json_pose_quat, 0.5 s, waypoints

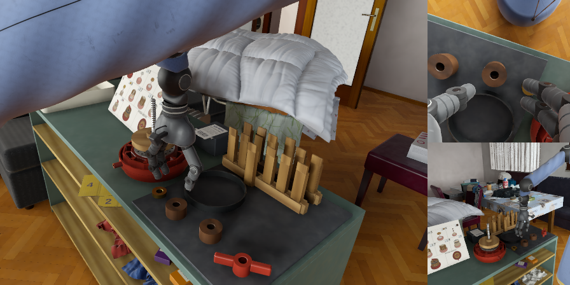R 604 -44 124, 0 0 -100, -29 96 0, 72, tips 0 -48 176, 15 46 178, -15 46 178. Base. Camera 229 -636 600, 57 68 -47, 78 -62 6
{"arm": {"position": [0.604, -0.044, 0.124], "rotation": [0.002, -0.146, 0.989, 0.001], "gripper": 0.072, "thumb": [0.000, -0.048, 0.176], "index": [0.015, 0.046, 0.178], "middle": [-0.015, 0.046, 0.178]}, "base": [0.000, 0.000, 0.000]}

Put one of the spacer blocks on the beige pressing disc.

{"arm": {"position": [0.600, -0.057, 0.068], "rotation": [0.000, -0.146, 0.989, 0.001], "thumb": [0.000, -0.048, 0.177], "index": [0.015, 0.047, 0.178], "middle": [-0.015, 0.047, 0.179]}}
